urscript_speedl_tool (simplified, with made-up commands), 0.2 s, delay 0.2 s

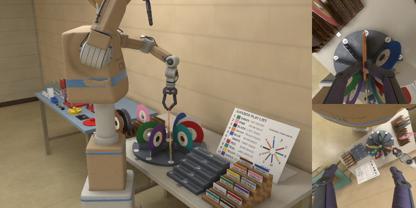R -25 90 1527, 14 99 1, -2 0 100, 126, tips 0 -74 146, 0 74 147. L 77 657 1923, -7 100 1, 100 7 0, 0, tips 0 7 145, 0 -6 146. Base. Camera 880, 0 31 95, 100 1 0

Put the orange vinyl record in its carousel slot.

right: speedl(in_tool([0.000, 0.000, 0.000, 0.00, 0.00, 0.00]), a=5)
right: rq_move(0)
right: set_thumb([0.000, 0.000, 0.000])
right: set_index([0.000, 0.000, 0.000])
left: speedl(in_tool([-0.002, 0.004, 0.057, 0.00, 0.00, 0.00]), a=5)
left: rq_move(255)
left: set_thumb([0.000, 0.000, 0.000])
left: set_index([0.000, 0.000, 0.000])
set_base([0.000, 0.000, 0.00])
